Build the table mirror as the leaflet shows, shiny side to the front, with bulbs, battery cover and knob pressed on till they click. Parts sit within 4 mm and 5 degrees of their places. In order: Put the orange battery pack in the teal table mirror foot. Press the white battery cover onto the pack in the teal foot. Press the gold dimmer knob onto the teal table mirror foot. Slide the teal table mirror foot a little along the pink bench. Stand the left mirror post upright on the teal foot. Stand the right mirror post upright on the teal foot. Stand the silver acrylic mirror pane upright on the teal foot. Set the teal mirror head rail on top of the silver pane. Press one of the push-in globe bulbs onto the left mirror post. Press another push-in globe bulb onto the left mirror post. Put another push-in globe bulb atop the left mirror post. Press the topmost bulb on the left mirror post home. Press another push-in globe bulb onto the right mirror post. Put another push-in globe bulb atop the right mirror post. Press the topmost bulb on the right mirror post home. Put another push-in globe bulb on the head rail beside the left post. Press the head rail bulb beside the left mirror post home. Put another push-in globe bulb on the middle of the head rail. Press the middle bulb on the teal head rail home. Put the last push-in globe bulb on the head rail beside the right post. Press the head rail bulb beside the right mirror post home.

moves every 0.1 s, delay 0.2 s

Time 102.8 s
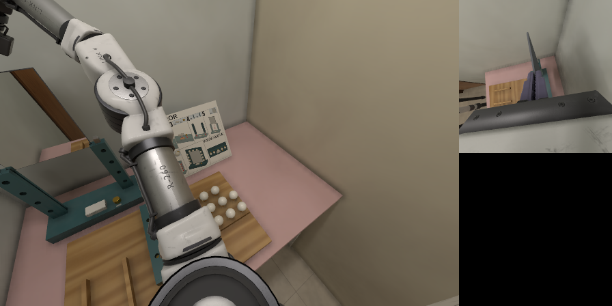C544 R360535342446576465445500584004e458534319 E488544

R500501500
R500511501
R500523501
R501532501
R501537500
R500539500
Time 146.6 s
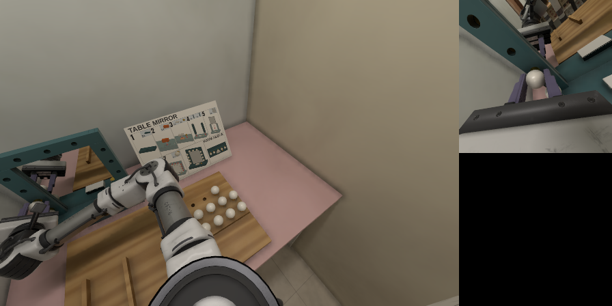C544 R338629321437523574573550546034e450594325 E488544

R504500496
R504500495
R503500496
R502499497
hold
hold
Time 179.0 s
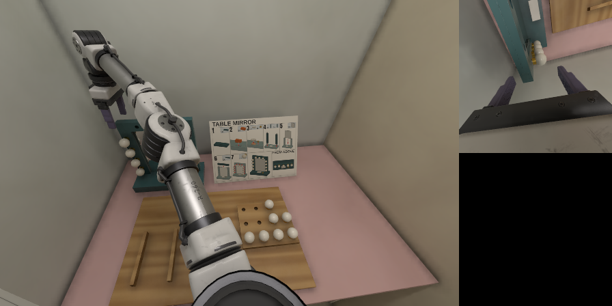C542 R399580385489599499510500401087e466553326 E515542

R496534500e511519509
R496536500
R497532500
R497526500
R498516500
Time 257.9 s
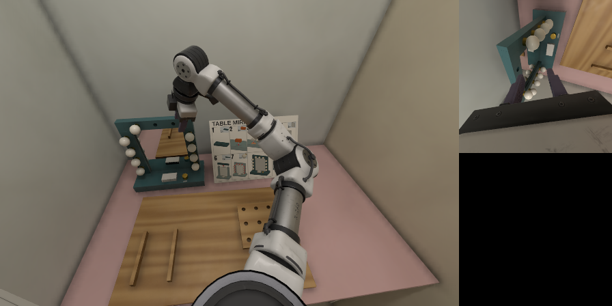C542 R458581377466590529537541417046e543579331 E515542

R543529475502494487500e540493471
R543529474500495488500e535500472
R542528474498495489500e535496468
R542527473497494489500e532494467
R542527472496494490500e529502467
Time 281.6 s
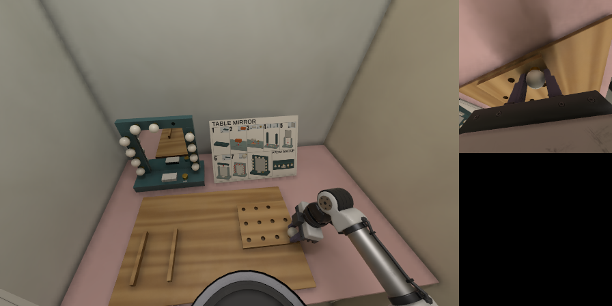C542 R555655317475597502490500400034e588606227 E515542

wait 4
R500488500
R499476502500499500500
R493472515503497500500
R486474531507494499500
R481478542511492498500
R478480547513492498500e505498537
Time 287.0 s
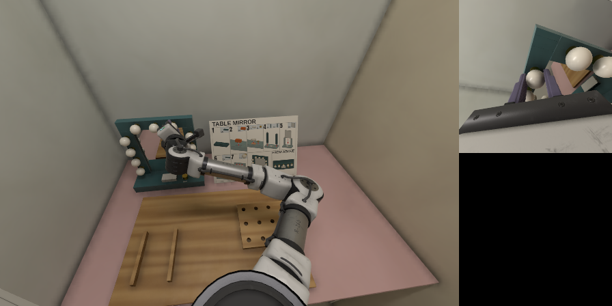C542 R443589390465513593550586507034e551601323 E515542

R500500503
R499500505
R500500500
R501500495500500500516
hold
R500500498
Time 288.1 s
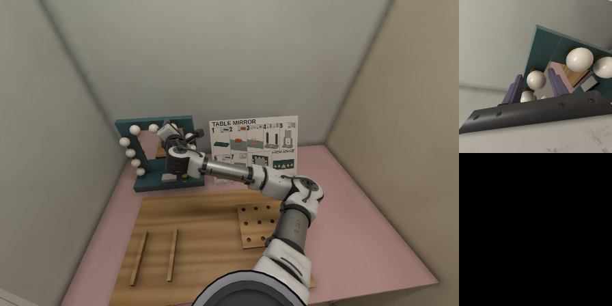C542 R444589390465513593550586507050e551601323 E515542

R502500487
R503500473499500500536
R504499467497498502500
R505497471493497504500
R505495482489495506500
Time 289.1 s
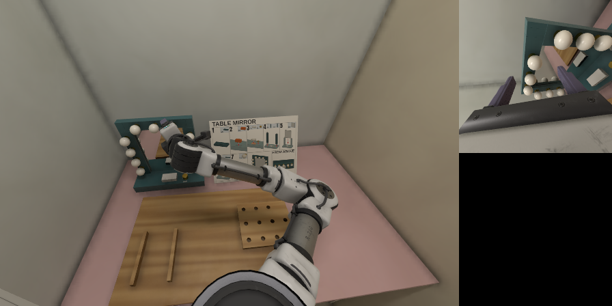C542 R447586376453531583540591488086e558600318 E515542

R503493500482494505500
R503493499482495505500
R503493499482496504500
R503494500482496503500
R503494500481496502500
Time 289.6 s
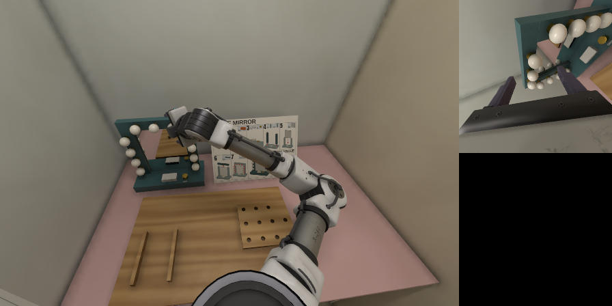C542 R449582376443549566534587465086e561594318 E515542

R502494500481496501500
R502494501481498501500
R502494502481499501500
R503495504481499500500e490483509
R503496506481500500500
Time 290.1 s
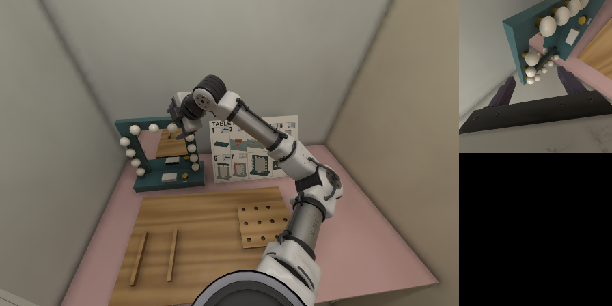C542 R451579377438568540534569436086e558587321 E515542

R503496508481502500500
R502497509481503499500
R502497512482504499500
R502498513482505499500
R503499515482506498500
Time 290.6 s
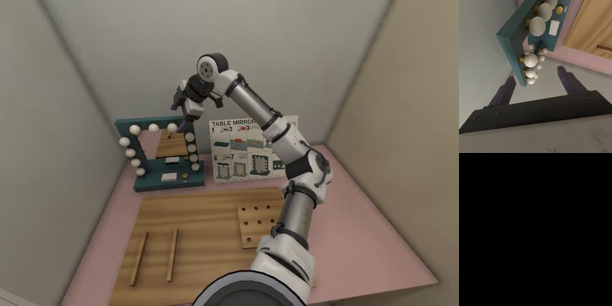C542 R452577381439578515533541415086e551580327 E515542

R502500516483508498500
R500500515484509498500
R499501514485509498500
R497502512489507499500e485490506
R495503508492506499500e489493504
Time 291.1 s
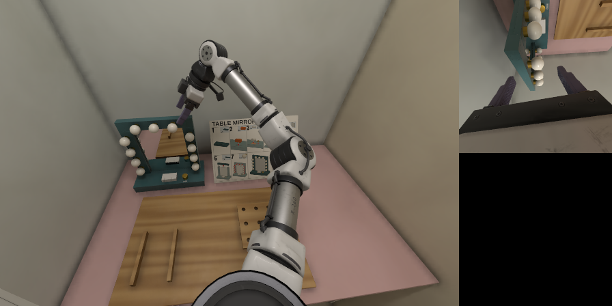C542 R453576389443582497520510403086e540573332 E515542

R496502504e494497502
R498502501498501500500e497500501
R499501501
hold
R499500500
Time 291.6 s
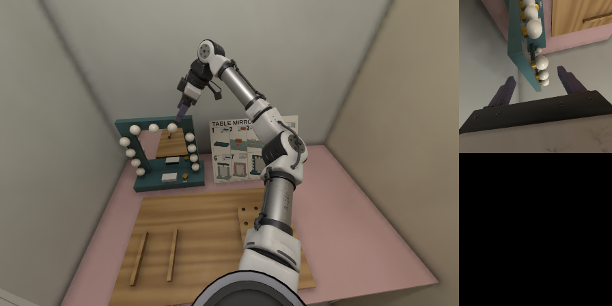C542 R452577392443582492514499401086e535570334 E515542

hold
hold
R497507500501501499500
R493514499
R489520499
R485523499
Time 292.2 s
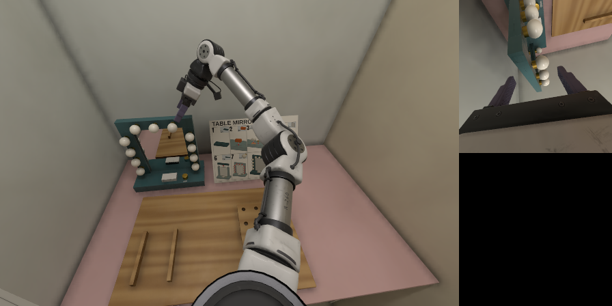C542 R451578392444582493513500401086e535571334 E515542

R484523498
R487520499e497507502
R492513499e499504500
R496506499500500500470
hold
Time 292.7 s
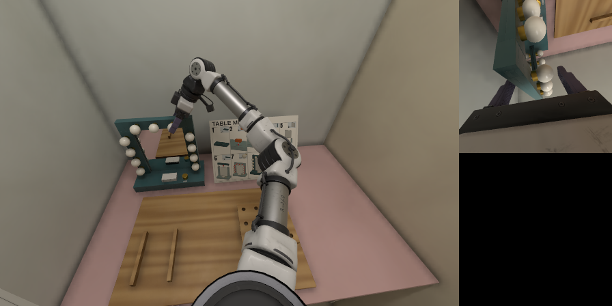C542 R444590391444583493513500401086e533577335 E515542

R499501500
hold
hold
hold
hold
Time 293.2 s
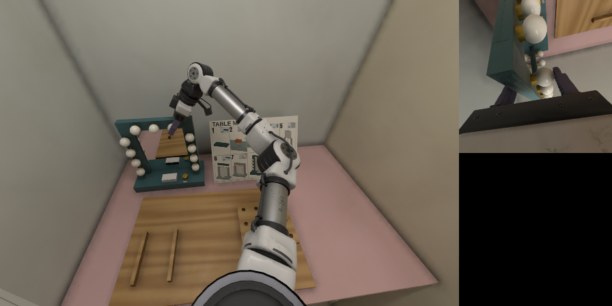C542 R442592391444583493513500401068e533579335 E515542

hold
hold
hold
hold
R500501500500500500518
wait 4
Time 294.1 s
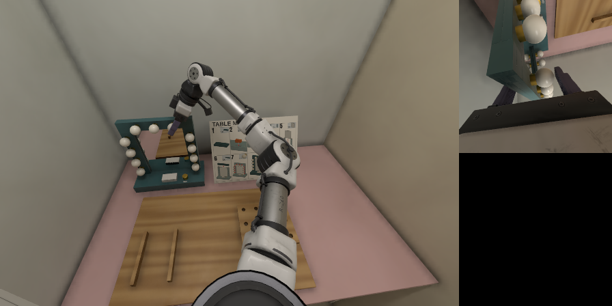C542 R442592391444583493513500401082e533579335 E515542

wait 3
R508488501
R516476502
R521467501
R521463497
R515459489e507477496
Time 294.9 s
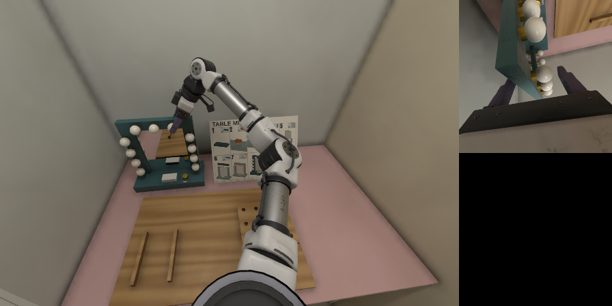C542 R446587391444583493513500401086e534576334 E515542

R508459480e509477494
R504466479
R502475483
R500486490
R500494496
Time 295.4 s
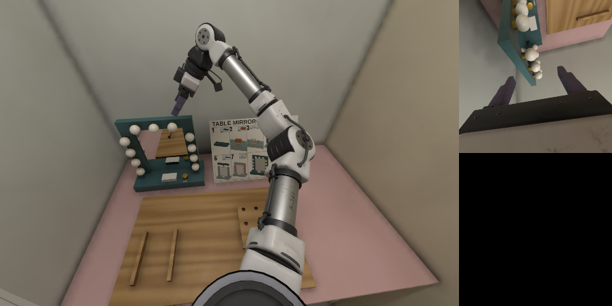C542 R453566385444583493513500401086e538565332 E515542

hold
hold
R500500500
hold
hold
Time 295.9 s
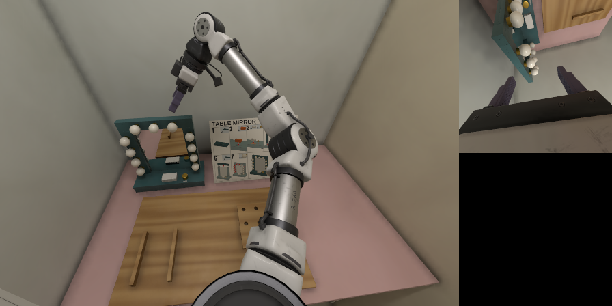C542 R453562382444583493513500401086e538563332 E515542

hold
hold
hold
hold
hold
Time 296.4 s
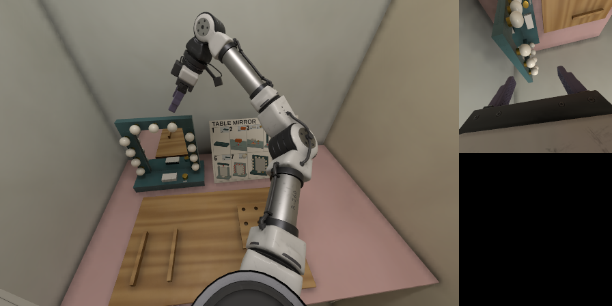C542 R453562382444583493513500401086e538563332 E515542

done
